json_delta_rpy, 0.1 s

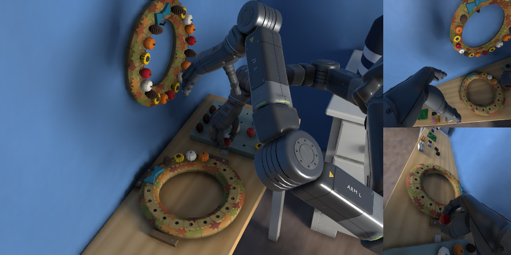R 506 -225 107, -1 0 -100, 64 77 0, 22, tips 15 27 124, 24 63 126, 6 65 125, -9 40 61, -21 40 55. L 501 -13 481, 0 0 -100, -100 0 0, 96, tips 15 12 123, 21 -106 124, 4 -106 125, -13 -107 122, -28 -104 102. Base. Camera 315 853 1139, 21 -72 -66, -97 -23 -5

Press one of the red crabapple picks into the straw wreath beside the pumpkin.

{"right": {"position": {"x": 8.2, "y": 12.3, "z": -2.8}, "rotation": {"roll": -0.2, "pitch": -0.1, "yaw": 0.0}, "grip": 0.07, "thumb": {"thumb_x": 0.2, "thumb_y": 2.4, "thumb_z": -1.6}, "index": {"index_x": -0.1, "index_y": -1.8, "index_z": -0.6}, "middle": {"middle_x": -0.5, "middle_y": -1.1, "middle_z": -0.3}, "ring": {"ring_x": 0.0, "ring_y": 0.5, "ring_z": -1.5}}}
